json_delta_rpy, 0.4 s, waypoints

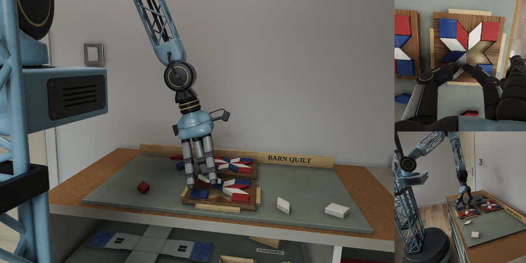R 552 -207 76, 4 -31 -95, -99 -13 0, 8, tips 0 -16 176, 30 114 166, 0 16 178, -30 113 167. Camera -352 -446 391, 93 29 -21, 30 -95 2

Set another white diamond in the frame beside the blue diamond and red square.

{"arm": {"position": {"x": -2.7, "y": -0.9, "z": -12.1}, "rotation": {"roll": 0.4, "pitch": 0.2, "yaw": 0.1}, "grip": 0.00, "thumb": {"thumb_x": 0.0, "thumb_y": 2.7, "thumb_z": -1.0}, "index": {"index_x": 0.0, "index_y": -0.1, "index_z": 0.1}, "middle": {"middle_x": 0.0, "middle_y": -5.1, "middle_z": -1.8}, "ring": {"ring_x": 0.0, "ring_y": 5.2, "ring_z": -4.5}}}
